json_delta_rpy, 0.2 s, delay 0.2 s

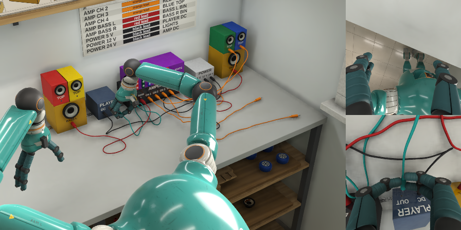R 602 -425 34, 21 10 -97, 26 95 15, 4, tips 0 -12 129, 12 9 129, -12 10 131. L 373 167 258, 0 0 -100, 0 -100 0, 126, tips 0 75 145, 12 -74 147, -12 -74 147. Base. Camera -604 873 1231, 49 -67 -56, -80 -60 2

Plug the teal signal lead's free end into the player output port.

{"right": {"position": {"x": 0.5, "y": -0.3, "z": -0.6}, "grip": 0.00}}
